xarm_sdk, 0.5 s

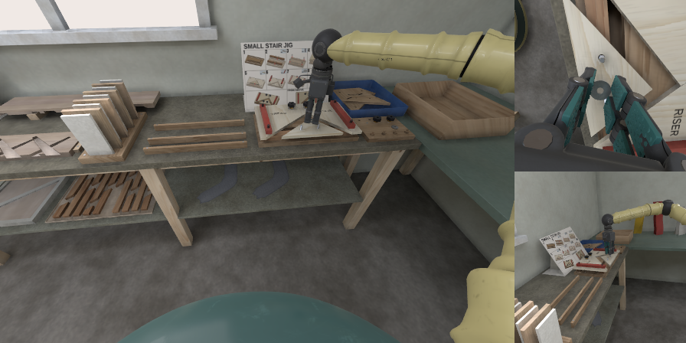R 809 -238 99, 0 0 -100, 94 -33 0, 23. Base. Head -2 45. Camera 132 -3 494, 71 -3 -71, -4 -100 0
arm.set_servo_cartesian([809.2, -237.6, 98.9, 179.8, 0.2, 70.6])
arm.set_gripper_position(177)
base.move(0.0, 0.0, 0.0)
head.move(-2.3, 44.9)

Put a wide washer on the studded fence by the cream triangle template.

arm.set_servo_cartesian([806.9, -225.8, 90.3, 179.8, 0.3, 75.4])
arm.set_gripper_position(146)
base.move(0.0, 0.1, 0.0)
